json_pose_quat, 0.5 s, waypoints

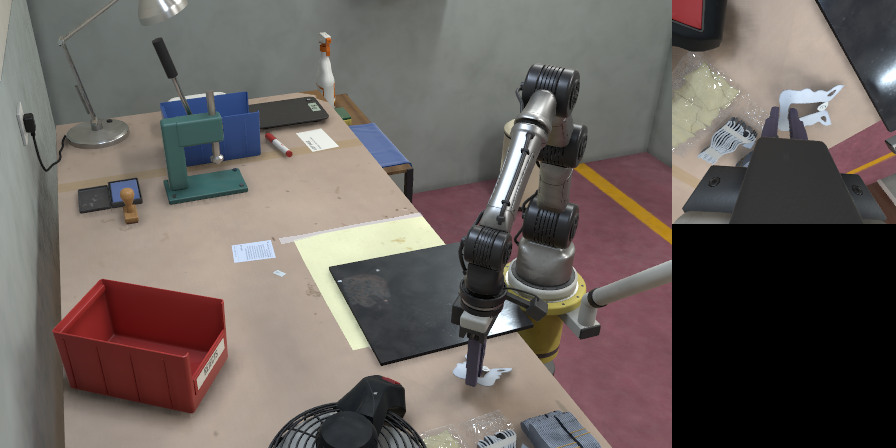R 297 275 58, 0 0 -100, -70 -71 0, 14. Camera 772 1074 900, -25 -81 -53, -95 31 -2
{"arm": {"position": [0.297, 0.275, 0.058], "rotation": [0.001, 0.925, -0.381, 0.002], "gripper": 0.014}}

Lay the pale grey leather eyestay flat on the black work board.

{"arm": {"position": [0.280, 0.235, 0.114], "rotation": [0.000, 0.925, -0.381, 0.002]}}
